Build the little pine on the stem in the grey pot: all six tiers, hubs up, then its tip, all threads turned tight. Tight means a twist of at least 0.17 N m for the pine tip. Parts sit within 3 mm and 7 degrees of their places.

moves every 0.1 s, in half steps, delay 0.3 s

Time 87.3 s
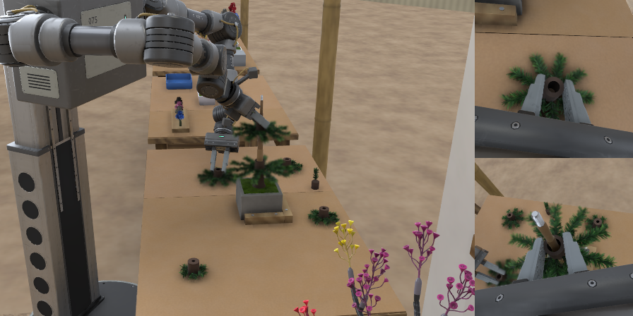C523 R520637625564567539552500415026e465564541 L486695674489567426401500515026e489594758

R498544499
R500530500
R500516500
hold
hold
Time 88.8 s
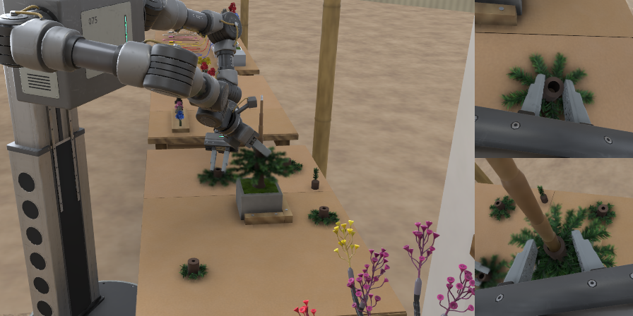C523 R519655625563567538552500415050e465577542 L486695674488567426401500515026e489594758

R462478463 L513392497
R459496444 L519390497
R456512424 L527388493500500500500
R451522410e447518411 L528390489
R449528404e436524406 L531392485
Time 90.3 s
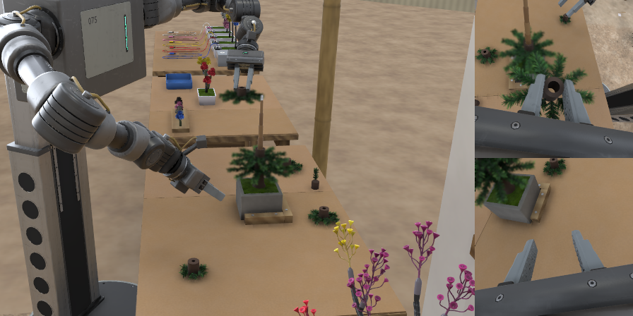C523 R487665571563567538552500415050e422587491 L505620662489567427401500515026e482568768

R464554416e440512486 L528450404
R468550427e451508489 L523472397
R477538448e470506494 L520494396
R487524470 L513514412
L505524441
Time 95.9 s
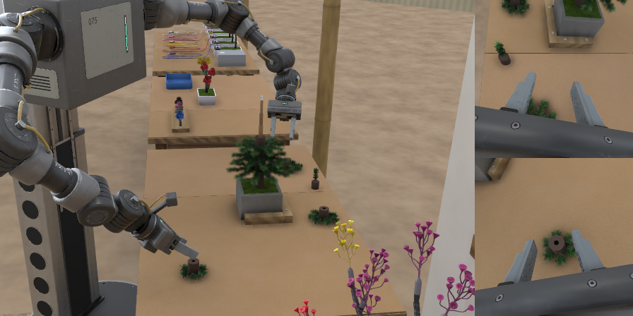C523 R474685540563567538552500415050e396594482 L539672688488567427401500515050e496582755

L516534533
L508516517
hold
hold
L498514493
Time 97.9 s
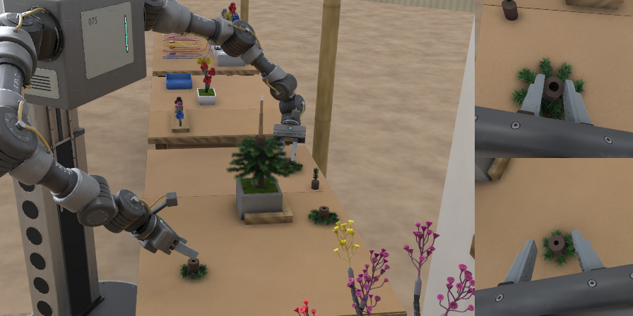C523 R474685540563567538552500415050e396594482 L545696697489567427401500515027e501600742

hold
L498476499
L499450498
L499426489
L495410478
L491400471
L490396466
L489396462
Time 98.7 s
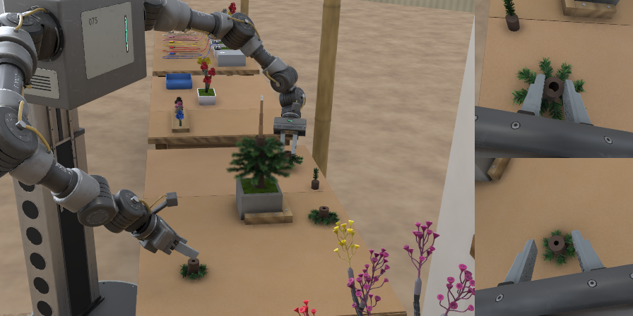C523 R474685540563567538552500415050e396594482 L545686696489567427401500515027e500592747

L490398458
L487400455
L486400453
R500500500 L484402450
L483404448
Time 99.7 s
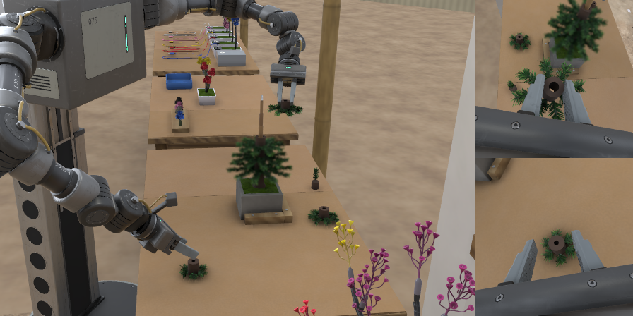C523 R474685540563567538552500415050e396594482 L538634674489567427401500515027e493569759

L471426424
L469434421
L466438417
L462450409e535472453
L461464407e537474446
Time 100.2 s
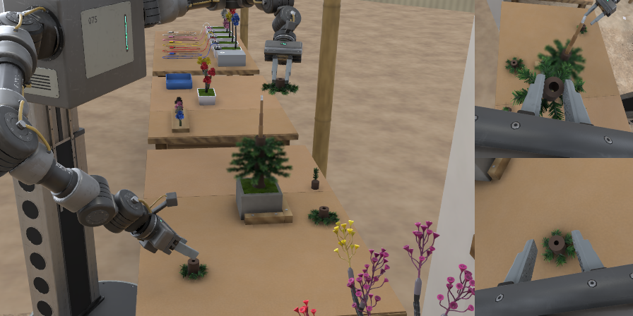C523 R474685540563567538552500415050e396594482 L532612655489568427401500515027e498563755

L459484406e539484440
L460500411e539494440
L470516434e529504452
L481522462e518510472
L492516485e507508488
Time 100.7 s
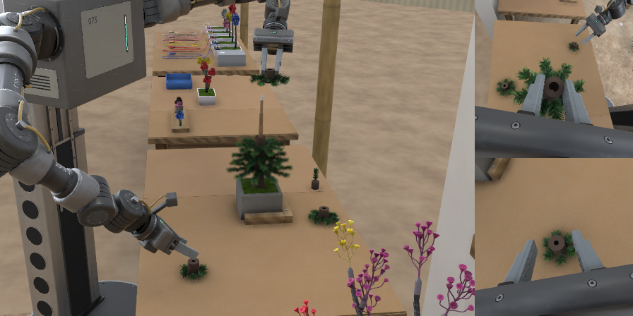C523 R474685540563567538552500415050e396594482 L522601632489568427401500515027e507557742

hold
hold
L500500500
hold
L500508500
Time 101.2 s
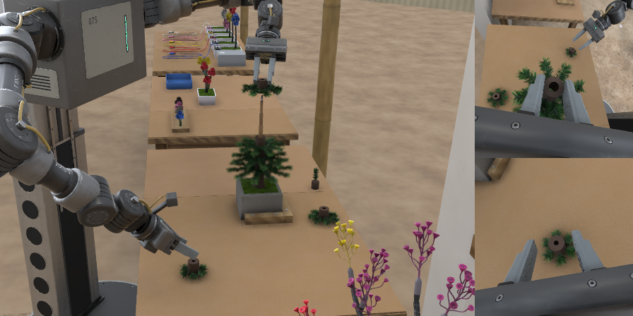C523 R474685540563567538552500415050e396594482 L517605622489567427401500515027e512558734

L501516502
L501532502
L500550500
L500562500
L500568500
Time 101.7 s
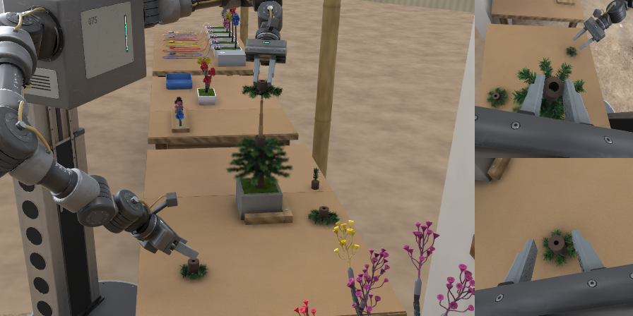C523 R474685540563567538552500415050e396594482 L518606622489567427401500515027e512559734

L499568502
L498566501
L499564502e503528495
L500560500
L500548500
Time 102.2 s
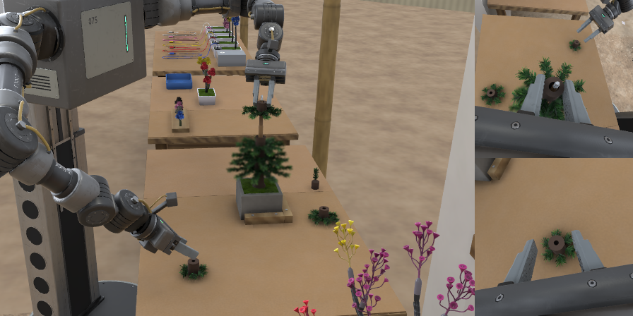C523 R474685540563567538552500415050e396594482 L518622622488567427401500515027e513568734

L500536500
L500520500
hold
L500502500
hold
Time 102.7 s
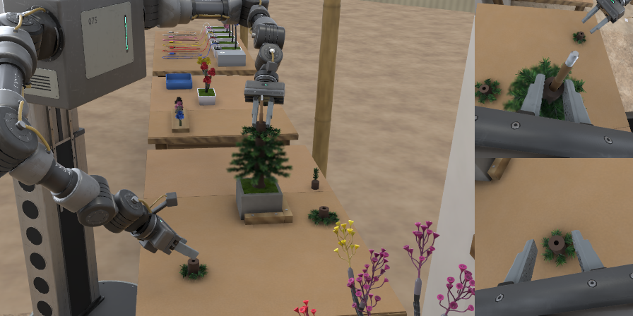C523 R474685540563567538552500415050e396594482 L517637622489567427401500515027e513575732

L500502500500500500524
hold
hold
hold
hold
hold
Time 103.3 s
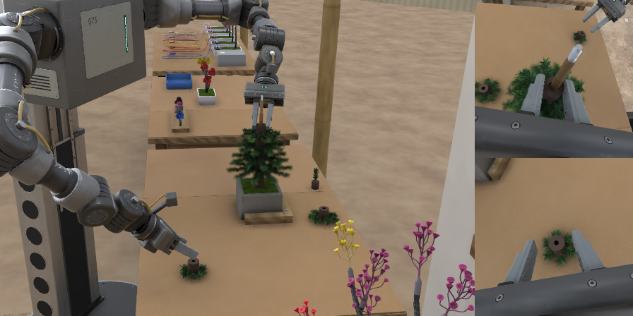C523 R474685540563567538552500415050e396594482 L517637622489567427401500515033e513575732

L501496504
L503482519
L505468535
L508464539
L517468538
L541480534500498500500
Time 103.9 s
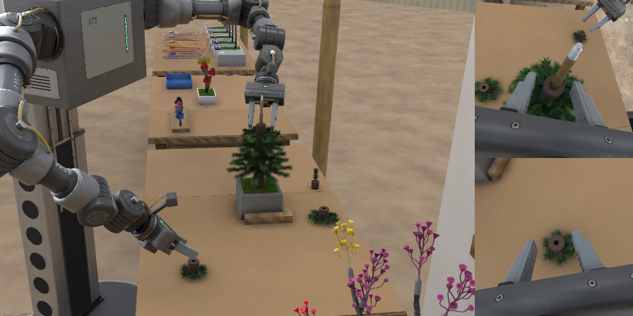C523 R474685540563567539552500415050e396594482 L518636623489567427401500515051e512574734

L569494529500496500500
L589514524500494500500
L599532516500494500500
L596552503500494500500e521512460
L588564488500492500500
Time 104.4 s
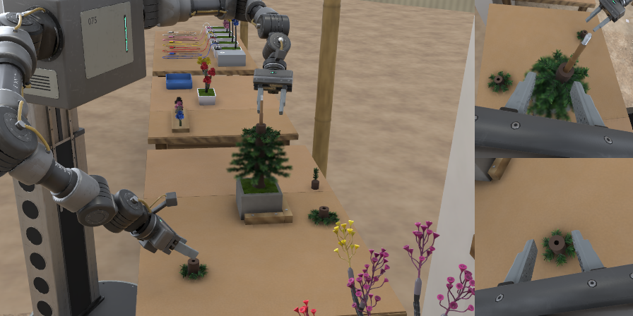C523 R474685540563567538552500415050e396594482 L526630633490567426401500514051e509571741

L577578477500492500500
L564586469500492500500
L552594462501492498500
L543596456501492498500
L534598451501492498500
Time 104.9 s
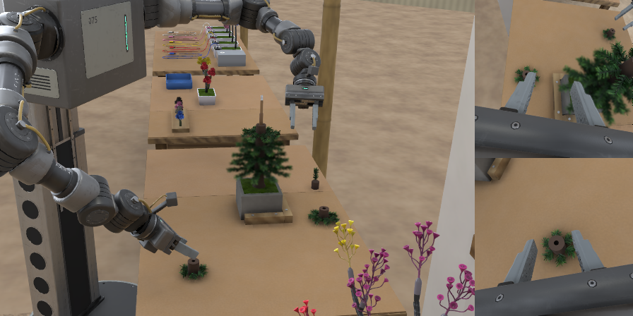C523 R474685540563567538552500415050e396594482 L550644633494567426400499508051e514576730

L528596450501492498500
L520596449501494498500
L515590450500494500500
L509572459500494500500
L504550470
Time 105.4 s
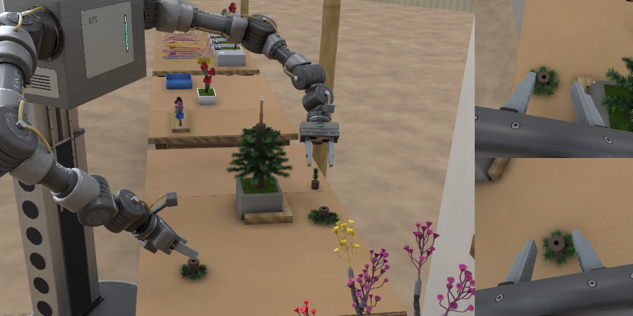C523 R474685540563567538552500415050e396594482 L562669622498567426400500502051e518592710

L500526484501496498500
hold
hold
hold
L500512492
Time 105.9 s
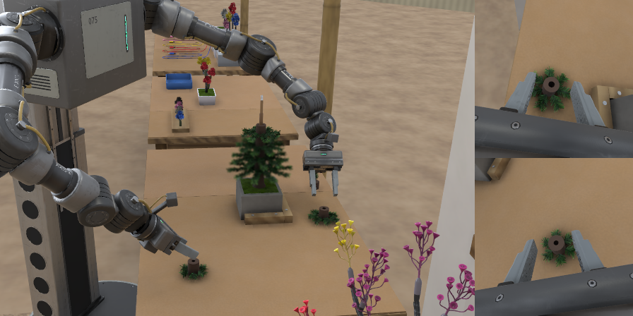C523 R474685540563567538552500415050e396594482 L564685613501567426400500498051e516603695

L500526484
L499538479
L501540482
L499534489
L501524496500500500500
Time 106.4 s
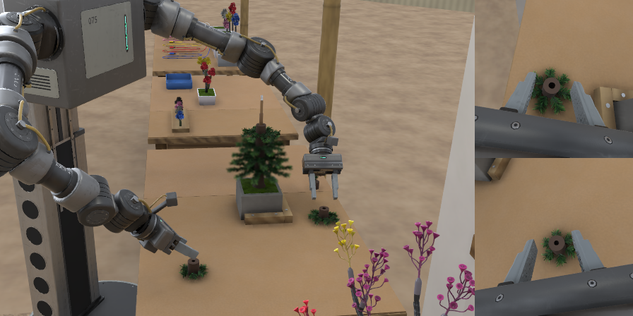C523 R474685540563567538552500415050e396594482 L564688611502567426400500498051e516605692

L500512500
hold
hold
L500498500500500500460
L500500500500500500460
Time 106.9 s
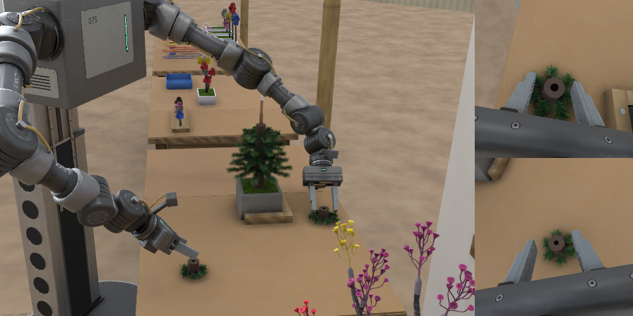C523 R474685540563567538552500415050e396594482 L564695608501567426400500498051e513611683

L500500500500500500460
L500502500500500500462
hold
hold
hold
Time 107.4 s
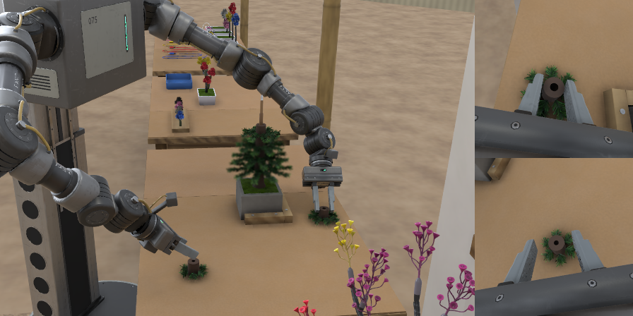C523 R474685540563567538552500415050e396594482 L564695609502567426400500498027e513611683

hold
L500476500
L501448502
L503420513500502500500
L502404523500504500500
L504396530500506500500
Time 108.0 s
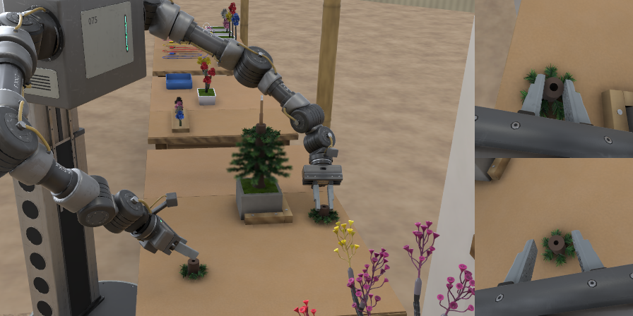C523 R474685540563567539552500415050e396594482 L564692608502567426400500497026e513610684

L503394534500506500500
L497396534499506502500
L495394534499506502500
L491394533499506502500
L487394532500506500500
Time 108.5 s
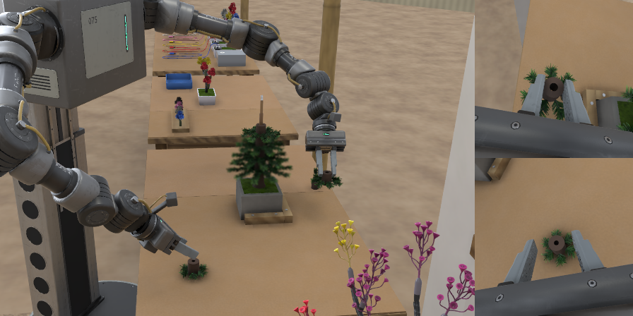C523 R474685540563567539552500415050e396594482 L565667615500567426400500501026e519593702

L482394530500506500500
L478396529499506502500
L470398525499506502500
L463398523500506500500
L454402519500506500500
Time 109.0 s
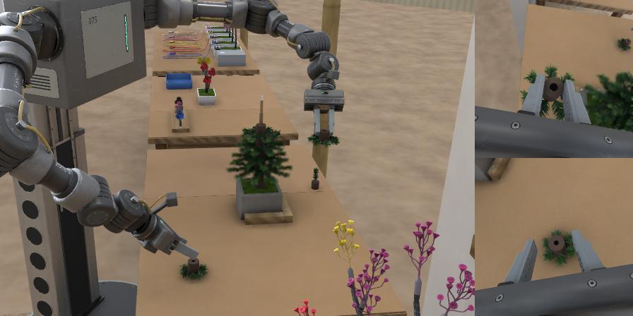C523 R474685540563567539552500415050e396594482 L562639624496567426400500506026e519575717

L444406514499506502500
L432414507499506502500
L424424498500506500500
L412440489500506500500
L403454482499506502500e487476517
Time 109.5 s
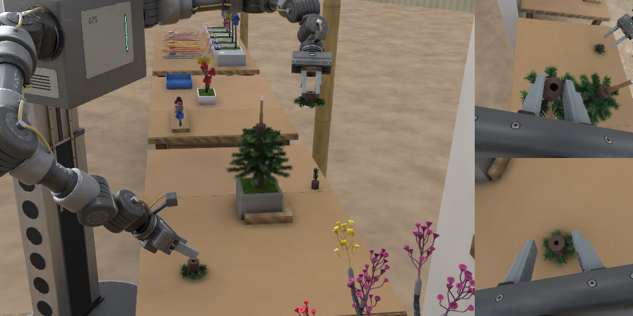C523 R474685540563567539552500415050e396594482 L550613629492567426401500510026e515562729

L403476476
L408496471500504500500
L431514473
L457522482
L481516493
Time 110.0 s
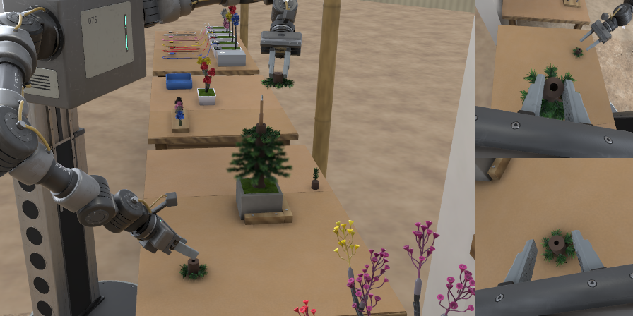C523 R474685540563567539552500415050e396594482 L526601625490567427401500514026e511556735

L494506498
hold
hold
R507512504 L500504500
R512526507 L500512500
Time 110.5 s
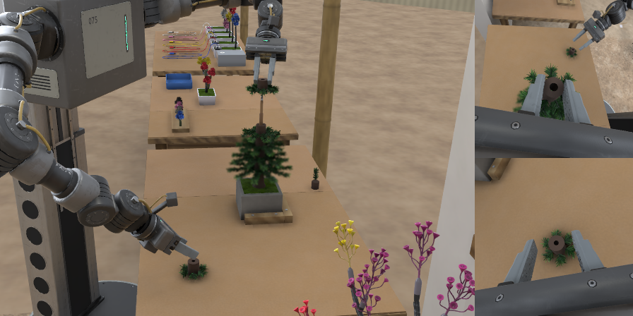C523 R474685540563567538552500415050e396594482 L518605622489567427401500515026e512558734

R516538510 L500526500
R514542510 L499536502
R509536506 L499544502
R503524503501500498460 L500544500
R500512500501500498460 L498546499
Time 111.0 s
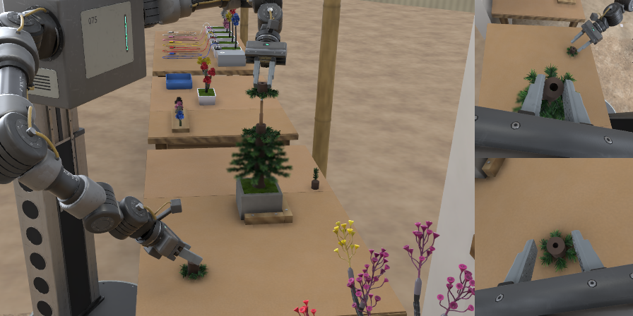C523 R476691542563567539552500415050e399598484 L517608622489567427401500515026e512559734

R498504499500502500460 L500546500
R500500500500502500465 L500544500
R500500500500500500500 L500542500
L500540500
L500530500e501510498
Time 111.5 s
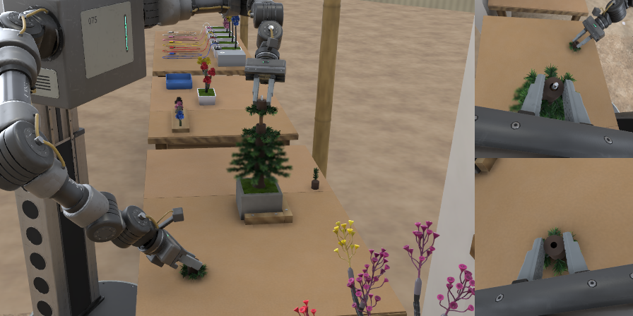C523 R477695542564567538551500414027e401603487 L517621622489567427401500515026e513566734

L500516500e502502499
hold
hold
hold
L500500500500500500524
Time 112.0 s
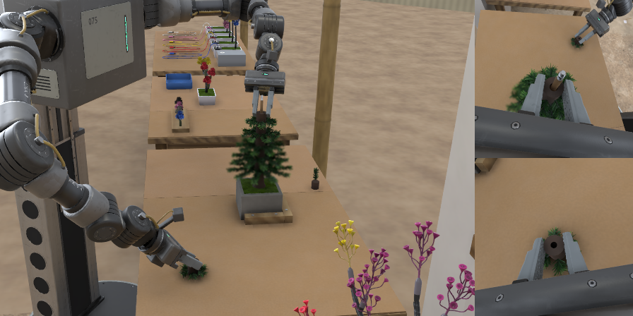C523 R477695542564567539552500414027e401603487 L517628622489567427401500515026e513570733

hold
hold
hold
R500496500 L501498502
R500478500 L504484518
R501454504e497468489 L505468535
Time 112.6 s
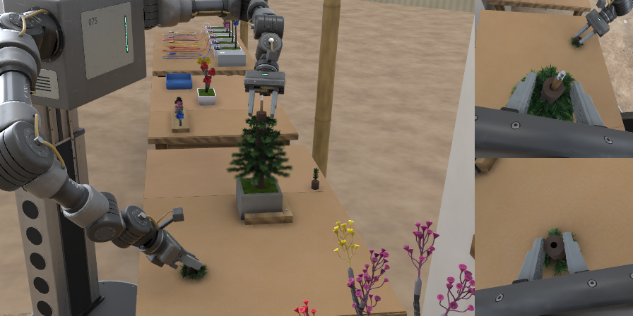C523 R477695542564567538552500414027e401603486 L517628622489567427401500515050e513570733

R504434518e502456486 L506464541501498502500
R508420533 L511472544506492508500
R513410543 L526496548515478523500
R518402550 L546518554524462535500
R520404555 L561542560532446544500
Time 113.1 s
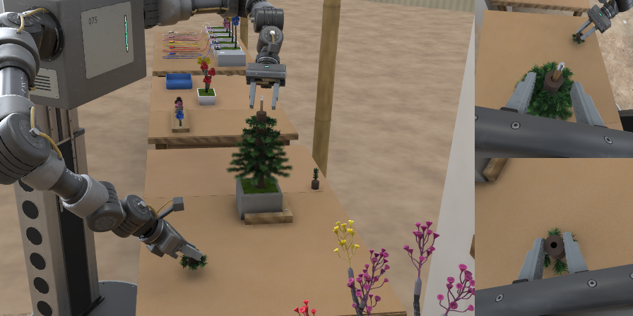C523 R477687544564567538552500414027e401597484 L519623627489567427401500514050e510567738

R522402558e543446503 L568556564539434550500
R522404558 L571568560541428548500
R523406560 L570574556540424544500
R527408563 L566582549539422539500
R529410564e581420532 L565586542538418535500
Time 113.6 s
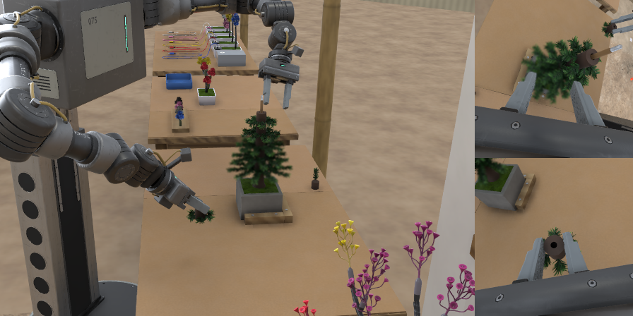C523 R482662557564567538551500414027e406585483 L531629642491579440409469473050e509565740

R530412566 L562590537538416529500e530518435
R529414568 L559594534537414524500
R533412569 L557596528537412518500
R535418569 L552600522536412514500
R539422572 L550596515533414509500
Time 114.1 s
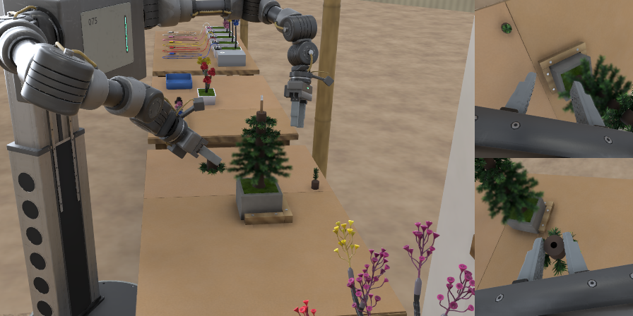C523 R489638574564567539552500414027e425566490 L548651655494593465467465412050e516569727

R542424575 L544592512532418504500
R545430578e548416591 L535574509525436500500
R548434583 L524552504517454498500
R552442584 L512526503509476496500
R555450587
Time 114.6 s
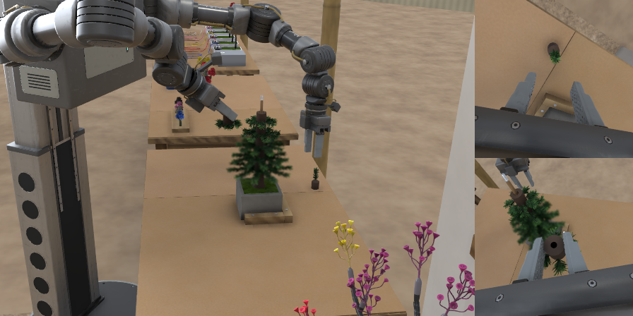C523 R498616593564567538552500414027e442542509 L562675661498600492545494411050e521581704

R560468586e538478589
R559486582
R546506560
R530520535
R513516514
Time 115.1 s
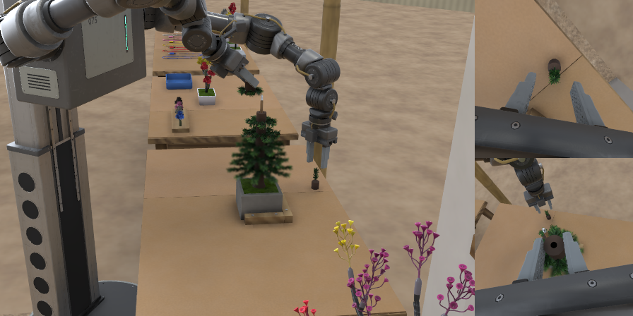C523 R513602615564567538552500414027e453528534 L565682662500600500563500422050e521587696

hold
hold
hold
R500506500 L498516499
R500512500 L499532498
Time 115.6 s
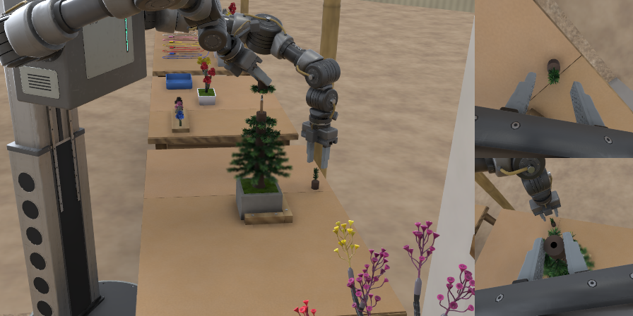C523 R520605625564567539552500414027e459531544 L565682662500600500563500422050e521587696

R500514500 L499550498
R500512500 L501558498
R498512499 L499560502
R498512499 L500554500
R500512500 L500540500
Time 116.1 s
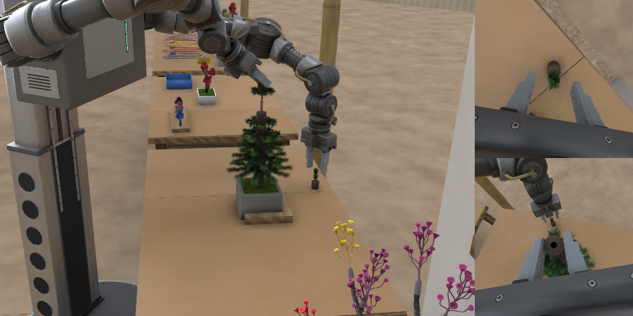C523 R520606625564567539552500414027e459533543 L565688661500600500563500422050e520590693

R500512500 L500526500500500500460
R500514500 L500514500500500500460
R498514499 L500504500500500500460
R498514499 L500500500500500500462
R500516500
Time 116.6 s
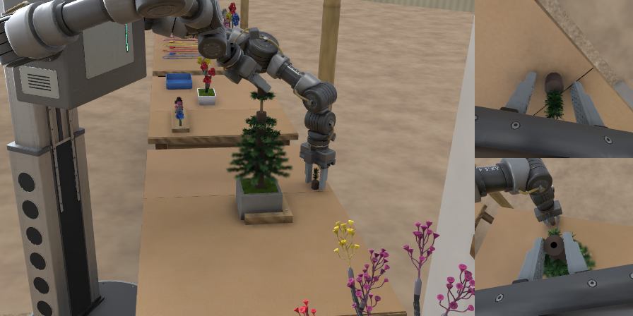C523 R520610625564567538552500414027e460535543 L565701662500600500563500422050e518599686

R500522500
R500528500
R500528500e507516504
R500524500
R500514500
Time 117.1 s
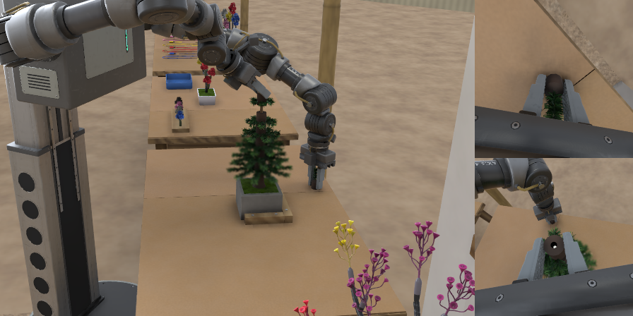C523 R520614625564567539552500414027e461539543 L565701662500600500563500422024e518600685

hold
R500502500
hold
R500502500499500502523
hold
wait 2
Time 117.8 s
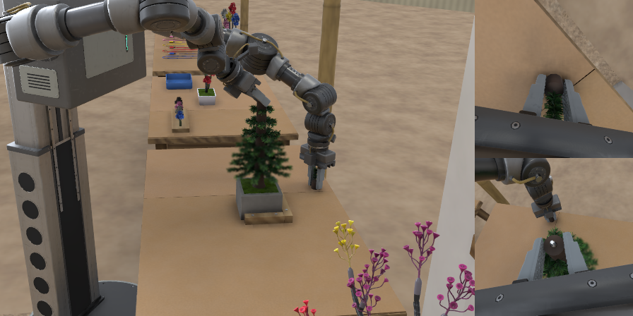C523 R520619625564566539552500414027e463542544 L565701662500600500563500422024e517600685

R496496499 L500496500
R484484491 L498478499
R472470482 L499454498500496500500
R464464478 L501432488500482500500
R465466474 L501420473500468500500
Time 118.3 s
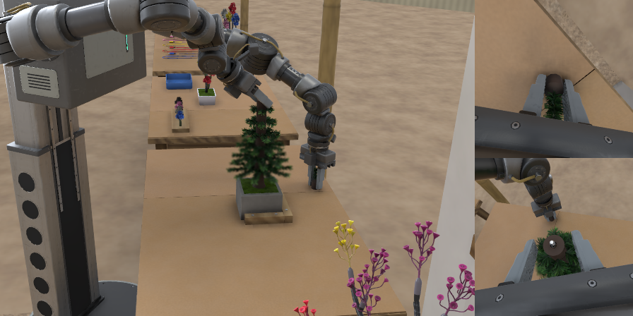C523 R519619625563567538552500414050e463542544 L565701662500600500563500422024e518600685

R470478457 L497410464502456501500
R472488435e465488437 L492404459502452501500e512444501
R469496413e454494417 L487400455499450502500e513434499
R464496401e443502404 L483400456499450502500e510426494
R461496397e432508397 L476400458500450500500e508420494
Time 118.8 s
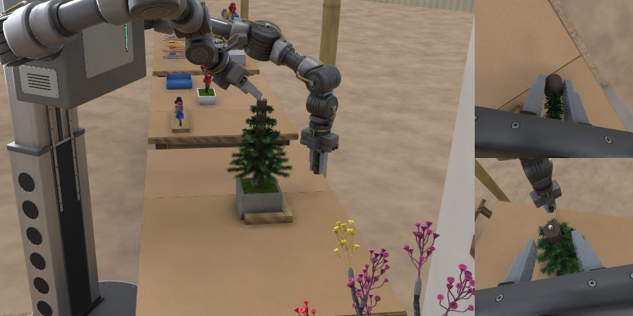C523 R512612618564567538552500414050e457535536 L565684657500600500578500437024e521589690

R462498395e423514399 L472402459500448500500e504418493
R464498395e416518403 L467404460499448502500e500416492
R467498398e410520410 L463406461499450502500e497416489
R469498401500500500500e410520420 L458406462500450500500e490412489
R471498414e414520434 L452408462500450500500e487412486
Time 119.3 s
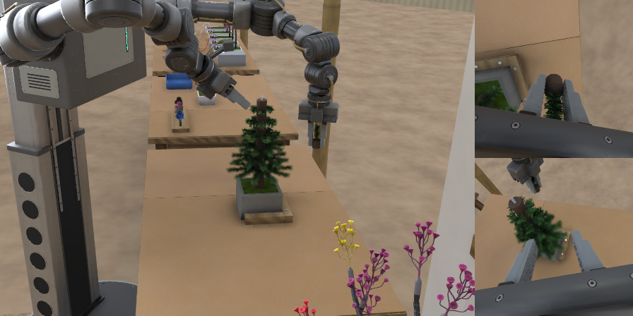C523 R503611592564567538552500414050e441536511 L560657646501600500598499478024e523570690

R480500443e442514460 L448412463499450502500e483412485
R489502470 L445412467499448502500e477410486
R498500491 L442416470499448502500e474416487
L437420471499448502500e471420486
L431422471499450502500e470426488
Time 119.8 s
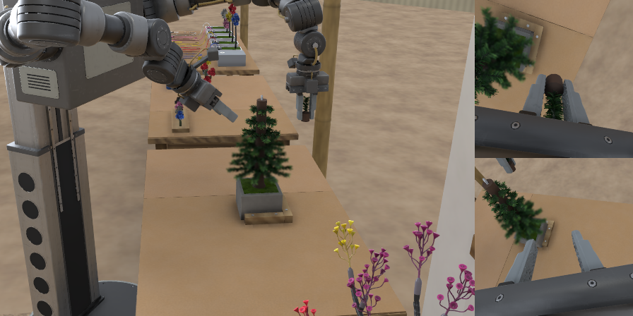C523 R495610569564567539552500414050e420541492 L548633635501600500597499524024e521546687

L427426470499452502500e467430491
L424436474500458500500e471444492
L425448478500468500500e477460494
L442470485499484502500
L461490490499494502500
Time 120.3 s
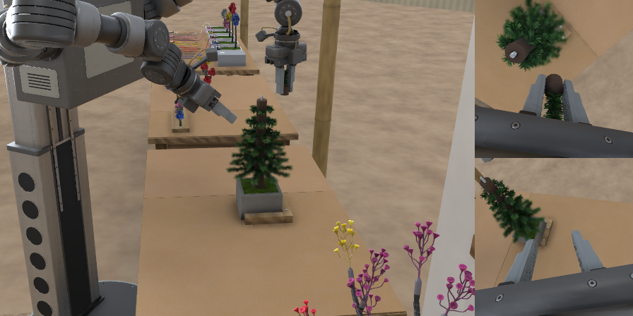C523 R495610568563567539552500414050e419541491 L531612627500600500576500565024e513525684

L481500495
hold
hold
hold
L500502500
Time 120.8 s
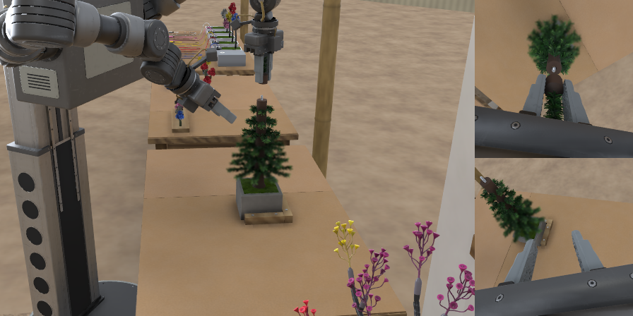C523 R495610568563567539552500414050e419541491 L518604623500600500566500575024e509520683

L499506502
L499510502
L501510502
L499510502
L500512500
L500512500
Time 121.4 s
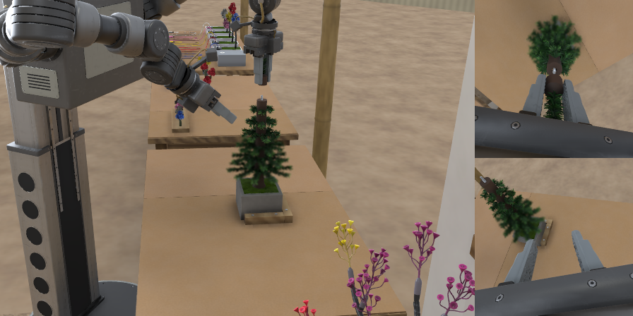C523 R495610568563567539552500414050e419541491 L518606623500600500566500575024e510520683

L500510500
L500510500
L500512500
L500512500
L500510500
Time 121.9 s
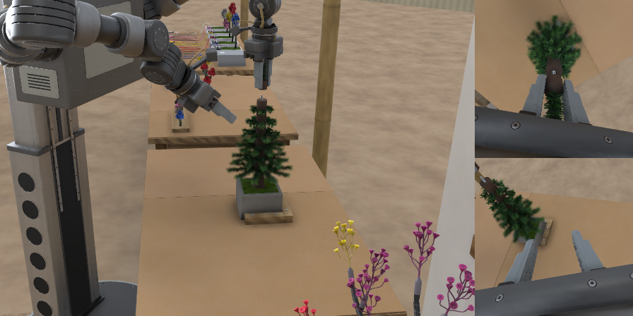C523 R495610568563567539552500414050e419541491 L518609624500600500566500575024e511522683

L499510502
L499512502
L500512500
L500510500
L498510499
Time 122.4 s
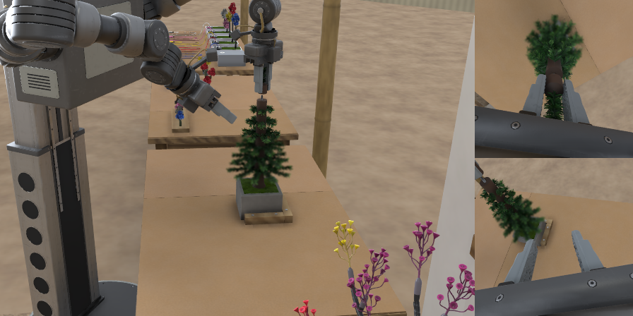C523 R495610568563567539552500414050e419541491 L518612624500600500566500575024e512524683

L500514500
L501514498
L500512500
L500500500
hold
